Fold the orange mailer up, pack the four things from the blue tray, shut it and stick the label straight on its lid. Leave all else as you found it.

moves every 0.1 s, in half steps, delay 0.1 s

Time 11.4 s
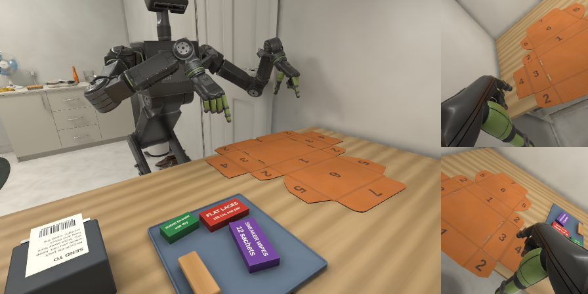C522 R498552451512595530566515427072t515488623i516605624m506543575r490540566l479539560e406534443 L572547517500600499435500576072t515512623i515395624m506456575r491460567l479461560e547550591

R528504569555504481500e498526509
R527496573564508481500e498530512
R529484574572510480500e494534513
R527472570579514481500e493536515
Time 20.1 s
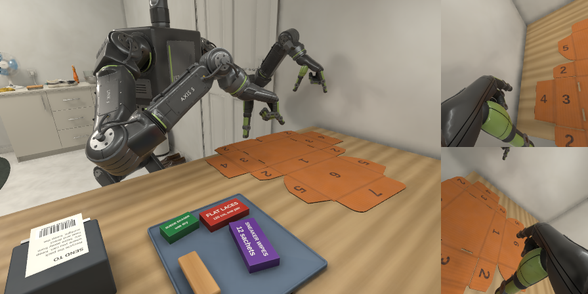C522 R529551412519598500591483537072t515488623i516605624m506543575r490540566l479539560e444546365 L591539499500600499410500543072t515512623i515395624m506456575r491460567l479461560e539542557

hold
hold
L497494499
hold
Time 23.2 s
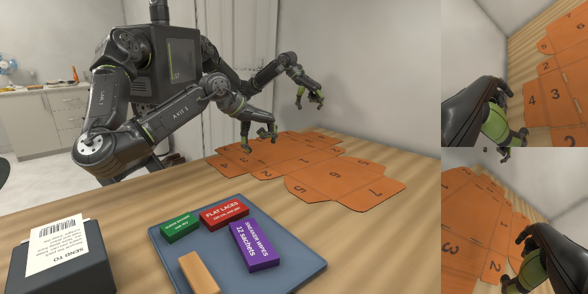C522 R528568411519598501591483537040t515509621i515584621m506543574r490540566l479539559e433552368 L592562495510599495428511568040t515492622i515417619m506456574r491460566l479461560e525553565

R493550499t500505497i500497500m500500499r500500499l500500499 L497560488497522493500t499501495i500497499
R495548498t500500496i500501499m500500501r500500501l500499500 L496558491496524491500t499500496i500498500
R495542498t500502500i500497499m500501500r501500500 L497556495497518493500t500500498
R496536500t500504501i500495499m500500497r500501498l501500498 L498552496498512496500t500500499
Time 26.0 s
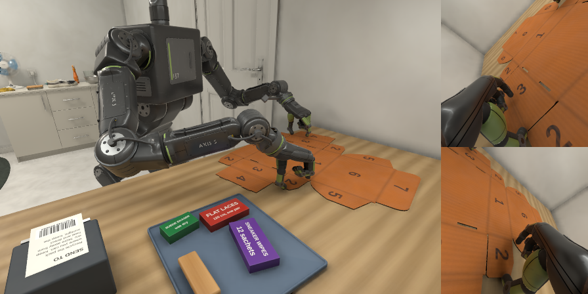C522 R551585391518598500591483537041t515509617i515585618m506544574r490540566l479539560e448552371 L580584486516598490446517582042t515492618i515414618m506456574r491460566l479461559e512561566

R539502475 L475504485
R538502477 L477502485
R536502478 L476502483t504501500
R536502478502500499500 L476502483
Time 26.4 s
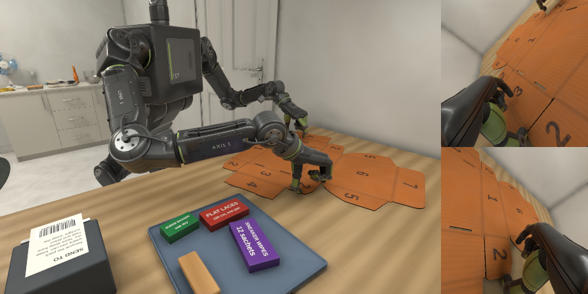C522 R560585385519598500591483537041t514509617i515585618m506544574r490540566l479539560e456550372 L576584483516598490446517582042t515492618i515414618m506456574r491460566l479461559e511563565

R536502478 L475502481
R528502484t501499500 L480502485
R519502493 L486502489
R508502498
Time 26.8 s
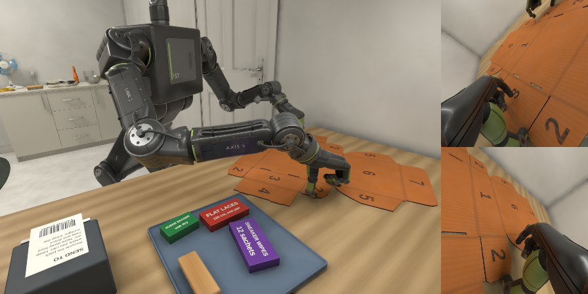C522 R567584381518598500592483536042t514508617i515585618m506544574r490540566l479539560e462548374 L572584480515598490446517582042t515493617i515414618m506456574r491460566l479461559e510564563

hold
L495500498t503500500
hold
Rt502501500 Lt503499500
hold
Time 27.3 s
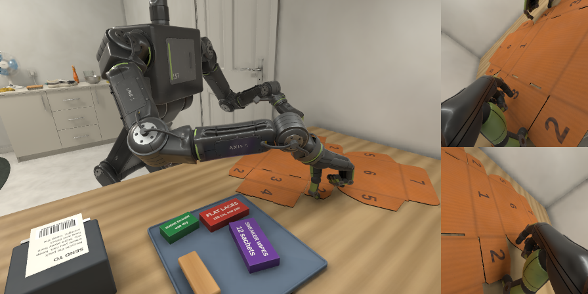C522 R567584381519598500591483537042t514508617i515585618m506544574r490540566l479539560e463548374 L571584480515598490446517582043t515493618i515414618m506456574r491460566l479461559e510564563

R503502505
R509502509 Lt503499499
R512502512
R511502514
R510502515t505501500 Lt503498500
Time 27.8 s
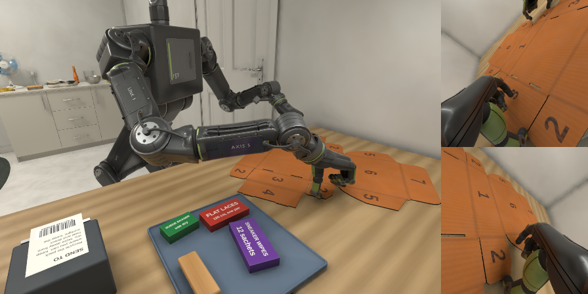C522 R569584381519598499591483537042t512508617i515585618m506544574r490540566l479539560e465547375 L571584480515598490446517582043t515493617i515414618m506456574r491460566l479461559e510564563

R509502514
R506502513t507502500
Rt508502500 Lt503497499
Rt509502500
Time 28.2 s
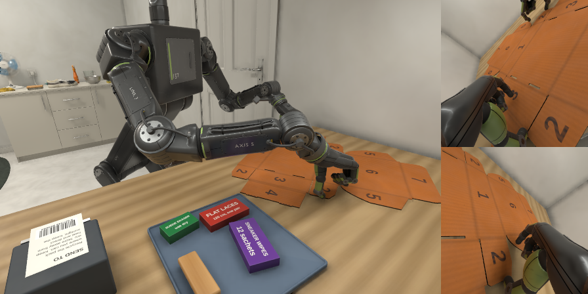C522 R571584382519598499591483537043t511507618i515585618m506544574r490540566l479539560e466547375 L571584480515598490446517582043t515493617i515414618m506456574r491460566l479461559e510564563

Rt510502500
R501498511t512500503i500503505 L499498498t503496499
R496482506t513490507i500518506 L502480504
R493464503503498501500t514483506i500519505 L500462504
R488460517501492502500t505486503 L472462489500498500500
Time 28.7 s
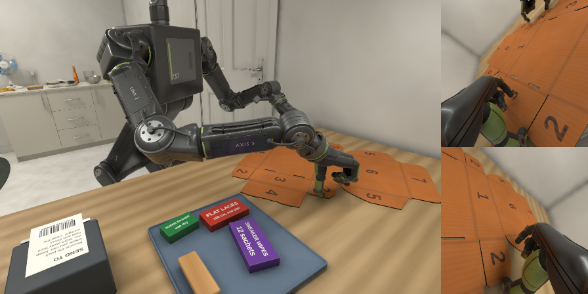C522 R570582382518598500591483537055t519500623i515597624m506544574r490540566l479539560e466546374 L572582481515598490446517582041t516491617i515414618m506456574r491460566l479461559e511563564

R483468535498484501500t501491499 L440476469t499498497i500505493
R480484550495476504500t493496499 L424492457503498501500t499492492i501509492
R478494560495472507500t493498499 L419502452503498501500t498494500i501507500m500500499
R479496566495470507500 L419508452503498501500t498500497i500501497m500500501
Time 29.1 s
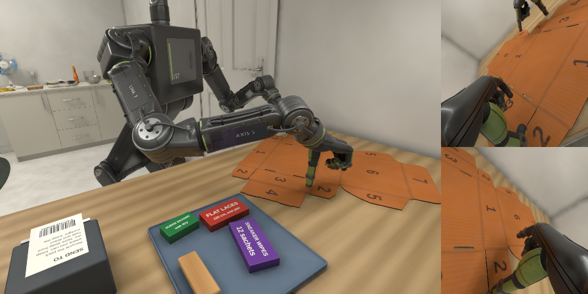C522 R567577391515599500585487550071t520488623i515605624m506544574r490540566l479539560e466545374 L559578474515599491444516582031t517485612i516421612m506456574r491460566l479461559e507568558

R479496566496470506500 L419508452504498503500t499500495i500501495m500500501
R480496565496470506500 L420510454504498503500t500500494i500500493
R480498565495470507500 L427516460t501498496i501502497
R480498563495470507500 L452528474501500502500i500500499
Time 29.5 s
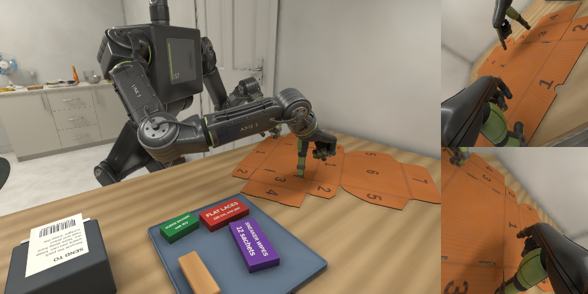C522 R562577405511599499572493569072t515488623i515605624m506544574r490540566l479539560e469545376 L542581463513599493443513581029t516484608i516423608m506456575r491460566l479461559e500574549

R480498561495472507500 L480536490t501492498i501508498m500500498r499500499l500499499
R483502553496476506500 L495524498t500499499i500501500m501500500r499500500l500500501
R487510542497480504500 L498508501t500496499i500504499m500500499l501500500
R491524527499488503500 Lt500503500i500497501m500500501r500500501l500500501
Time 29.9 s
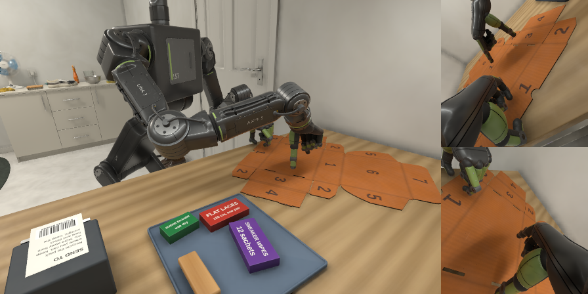C522 R558578417506600497557499582072t515488623i515605624m506544574r490540566l479539560e473545379 L537587461513599494443512581023t516479606i517427607m506456574r490460565l479461559e497575549

R493532512
R495522504500500500500
hold
hold
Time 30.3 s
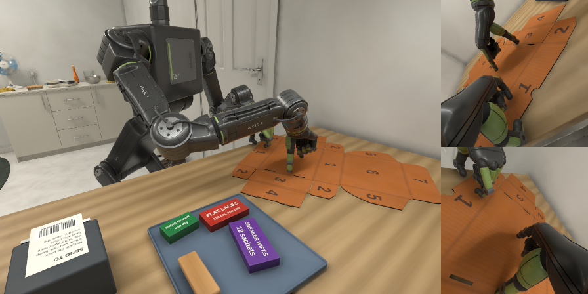C522 R557583419506600496554500584072t515488623i515605624m506544574r490540566l479539560e472547380 L537587461513599494443512581026t517482606i517425608m506456574r490460566l478461560e497575549

hold
hold
hold
L498496501
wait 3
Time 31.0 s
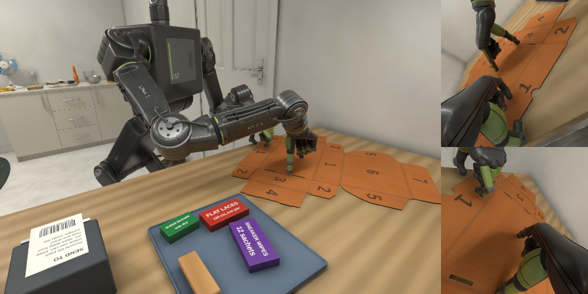C522 R557583419506600496554500584072t515488623i515605624m506544574r490540566l479539560e472547380 L537587461513599494443512581026t517482606i517425608m506456574r490460566l478461560e497575549

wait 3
R498502501
R498508501
R499512503
R499512503
R498512501
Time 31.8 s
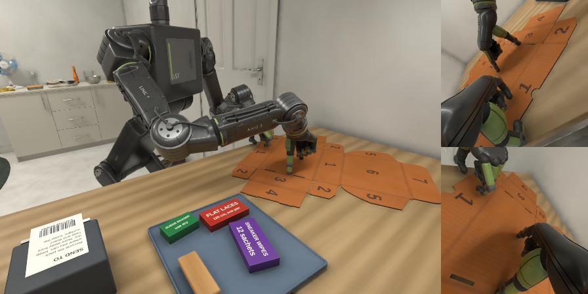C522 R557585420506600496554500584073t515487623i515605624m506544574r490540566l479539560e472547381 L537587461513599494443512581026t517482606i517425608m506456574r490460566l478461560e497575549

R497518499i500501500
R497518499t500502501
R496518497t500503501
Rt501504501
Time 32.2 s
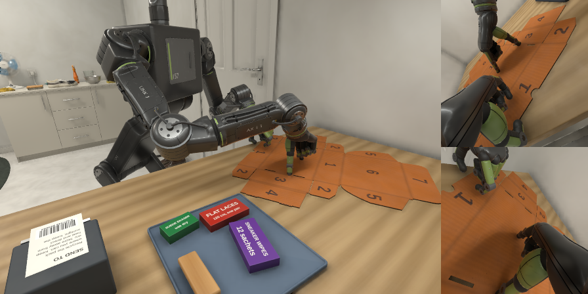C522 R557585420506600496554500584074t515485622i515605624m506544574r490540566l479539560e473548381 L537587461513599494443512581026t517482606i517425608m506456574r490460566l478461560e497575549

hold
Rt501505502i501502500
R496522497
R496524497t501506502 L500500500
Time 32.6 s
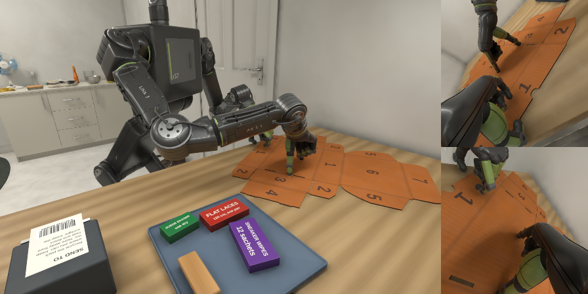C522 R557585420506600496554500584074t515485622i515605624m506544574r490540566l479539560e473548381 L537587461513599494443512581026t517482606i517425608m506456574r490460566l478461560e497575549

R496528497t501506502 L500504500
R496532497t501507502i501501500 L502508499
R496536497 L502510499
Rt501508502 L502510499
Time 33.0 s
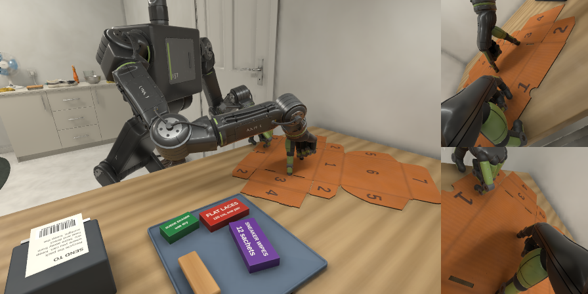C522 R557585420507600496554500584075t515485622i515605624m506544574r490540566l479539560e473548381 L537588461513599494443513581026t517482606i517425608m506456574r490460566l478461560e496575550

R496538497 L504510498
R496540497t501509502 L504500498t501500500
Rt501510503
Lt500500501
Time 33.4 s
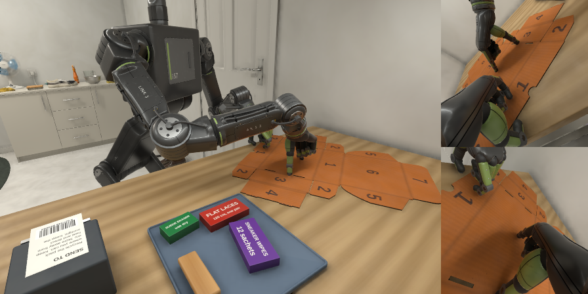C522 R557585420507600496554500584075t515485622i515606624m506544574r490540566l479539560e473547381 L537588461513599494443512581026t517482606i517425608m506456574r490460566l478461560e496575550

Rt501508502
Rt501507501i502501499 Lt499500500
Lt499500500
hold
L506502499
